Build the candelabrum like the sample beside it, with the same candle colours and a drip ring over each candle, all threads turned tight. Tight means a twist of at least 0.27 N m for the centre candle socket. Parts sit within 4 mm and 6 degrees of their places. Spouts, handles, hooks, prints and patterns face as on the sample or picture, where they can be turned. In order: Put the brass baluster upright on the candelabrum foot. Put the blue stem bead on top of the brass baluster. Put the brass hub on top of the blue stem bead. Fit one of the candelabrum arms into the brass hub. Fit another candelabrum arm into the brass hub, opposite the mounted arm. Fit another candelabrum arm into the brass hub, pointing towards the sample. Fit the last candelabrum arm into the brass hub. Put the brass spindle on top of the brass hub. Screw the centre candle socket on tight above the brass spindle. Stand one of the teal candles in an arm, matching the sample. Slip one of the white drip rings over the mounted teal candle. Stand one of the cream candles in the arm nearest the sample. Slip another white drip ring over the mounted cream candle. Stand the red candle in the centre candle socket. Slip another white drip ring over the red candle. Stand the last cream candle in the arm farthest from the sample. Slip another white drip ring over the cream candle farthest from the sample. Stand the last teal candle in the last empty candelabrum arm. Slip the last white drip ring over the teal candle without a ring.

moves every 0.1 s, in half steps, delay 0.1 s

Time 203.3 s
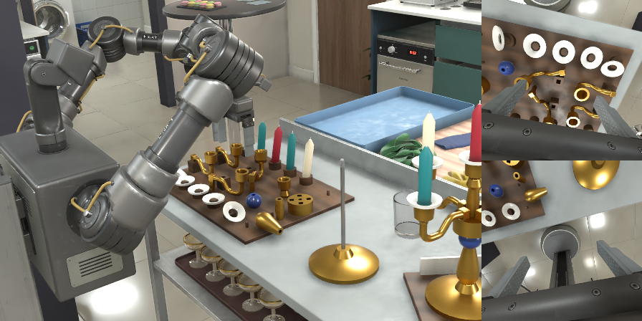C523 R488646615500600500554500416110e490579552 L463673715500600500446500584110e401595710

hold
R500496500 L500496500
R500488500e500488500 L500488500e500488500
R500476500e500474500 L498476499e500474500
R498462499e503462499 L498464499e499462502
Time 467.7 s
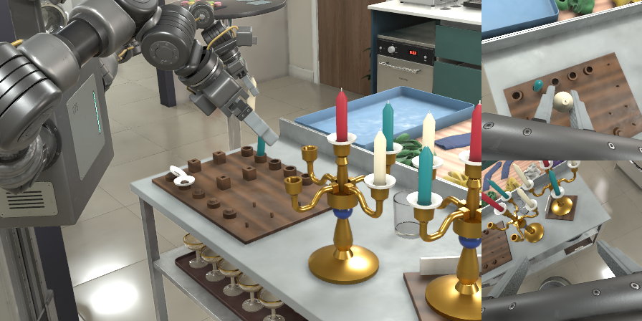C523 R502594507556578528535508407110e427555440 L502652749550587501504499400024e409602739

L512428409
L513430410499500497500
L514444423499500497500
L513460439e519472493
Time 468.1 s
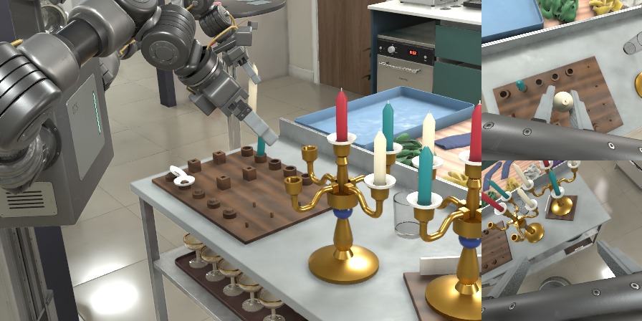C523 R502594507556578528535508407110e427555440 L504638731552586501504499400024e413598738

L509468450e513462493
L509466450499500497500e513460493
L513458431e522456490
L518454407501502498500e539444483
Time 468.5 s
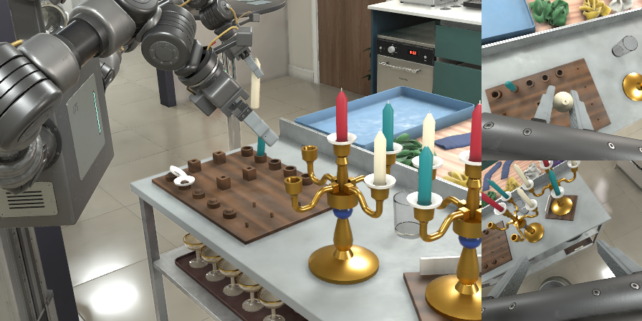C523 R502594507556578528535508407110e427555440 L506631720553585501504498400024e416592737

L525458395501502496500e548436475
L530464390e551432470
L533476389499500496500e556432463
L534486391
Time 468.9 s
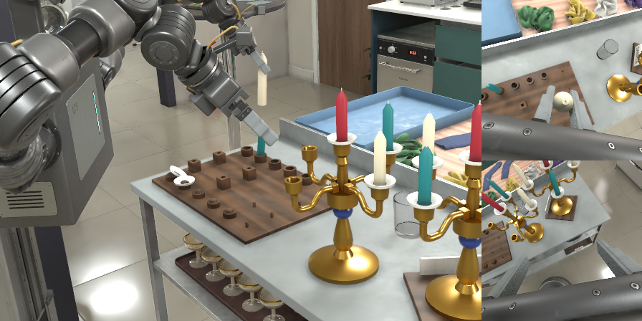C523 R502594507556578528535508407110e427555440 L512623698554584502504499400024e425579732

L535496394501500496500
L540502393
L542508394499502496500e574454437
L542510394e574458431
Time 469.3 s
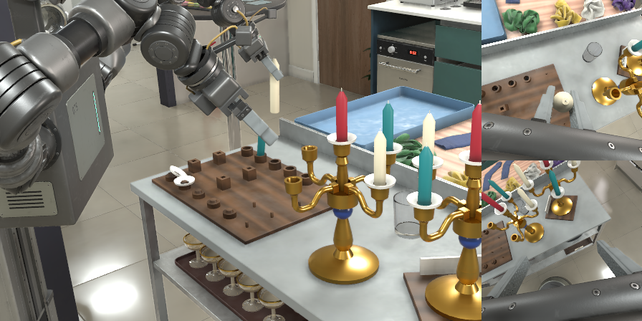C523 R502594507556578528535508407110e427555440 L519622676556583502504500400024e440566721

L540510393e576462423
L540508393501500496500e577468415
L540508393e572472411
L539508395499500496500e567480408
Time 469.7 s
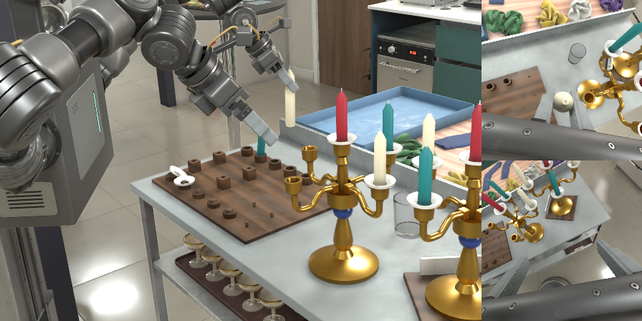C523 R502594507556578528535508407110e427555440 L528624653558581502504500400024e456558705

L537510403499502496500e558488414
L533514416
L522520444501500498500
L508528473
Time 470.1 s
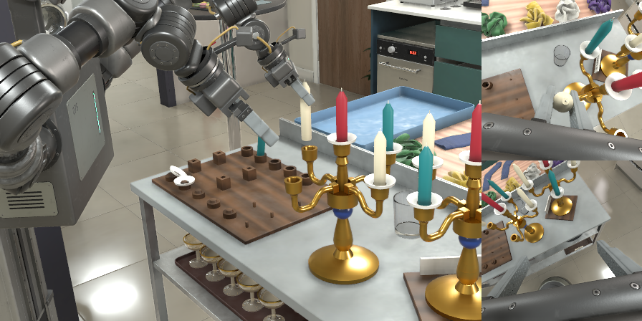C523 R502594506556578528535508407110e427555440 L535627634560580502503500400024e469555687

L502520494
hold
hold
hold
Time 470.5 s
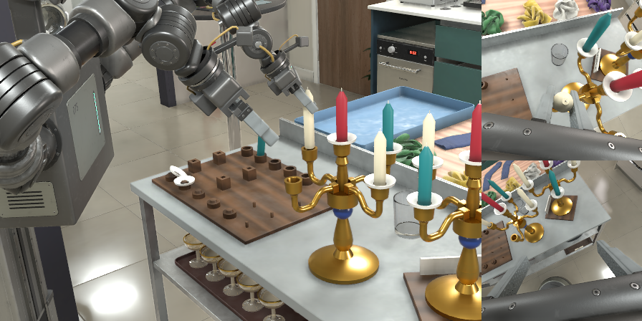C523 R502594507556578528535508407110e427555440 L536630632560580502504500400024e472557683

hold
hold
hold
L499508502
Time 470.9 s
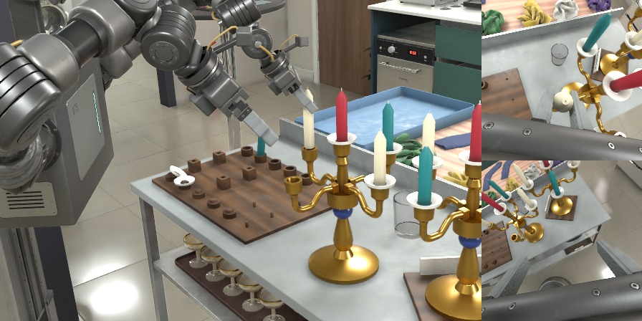C523 R502594507556578528535508407110e427555440 L536630632560580502503500400024e472557683

L499516502
L497522501
L500524500
L500528500
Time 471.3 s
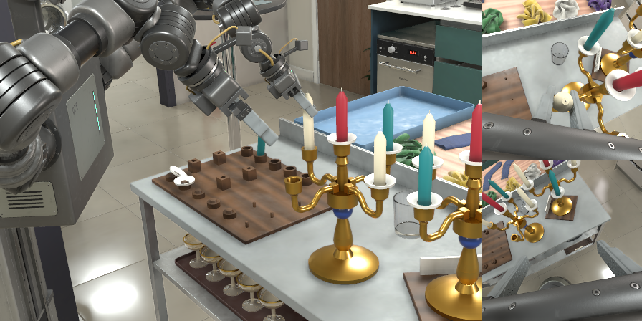C523 R502594507556578528535508407110e427555440 L536633632560580502503500400024e473558683

L502532501
L501532503
L501530503
L499522502
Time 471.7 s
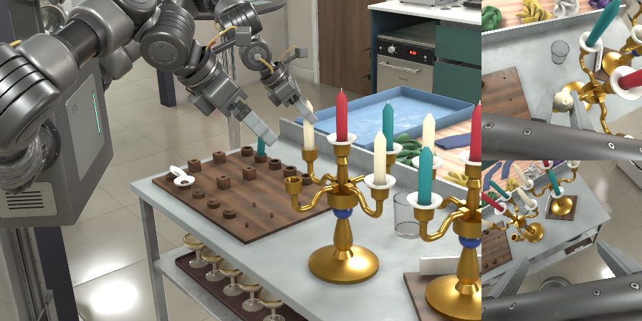C523 R502594507556578528535508407110e427555440 L536637632561579502503500400024e474561684

hold
hold
hold
L502508501
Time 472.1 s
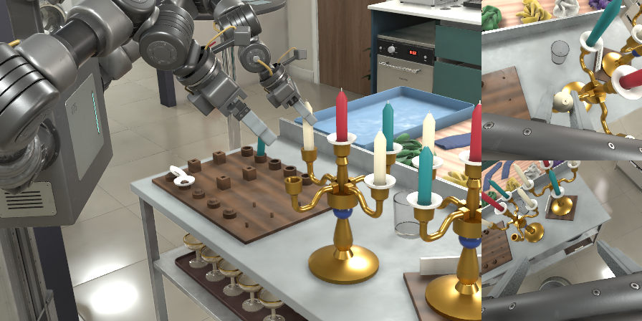C523 R501594507556578528535508407110e427555440 L536638632561579502504500400024e475562684

L502502501
L502498501
L501498503501500503514
L499498502
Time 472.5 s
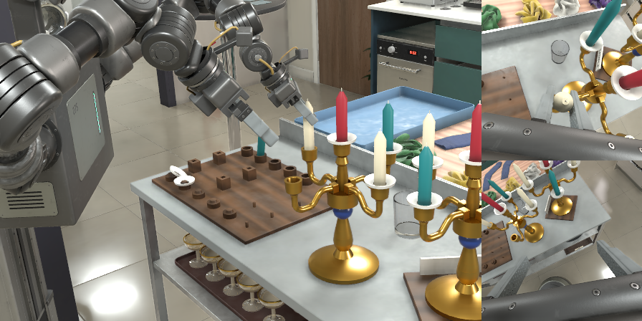C523 R502594507556578528535508407110e427555440 L536638632560580502503500400024e474561684

hold
hold
L500498500
hold
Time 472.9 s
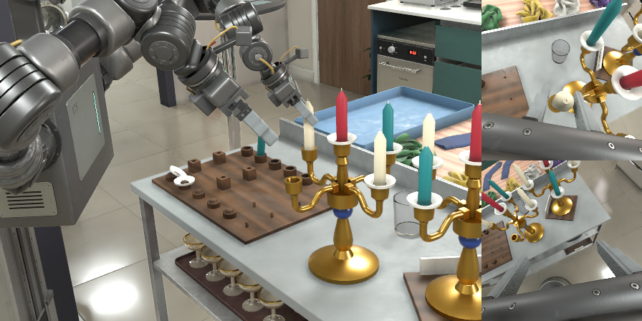C523 R502594507556578528535508407110e427555440 L536637632560580503504501400038e474561683

hold
L473500498
L446496498e486478504
L432478497500504500500e475466507
L435456501500506500500
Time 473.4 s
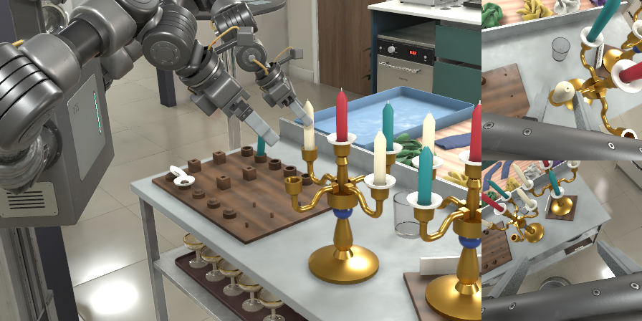C523 R502594507556578528535508407110e427555440 L531637632560580503503501400038e473559684

L452428512499510502500
L471418531501514504540
L474446563501516504540
L467486592499516502540
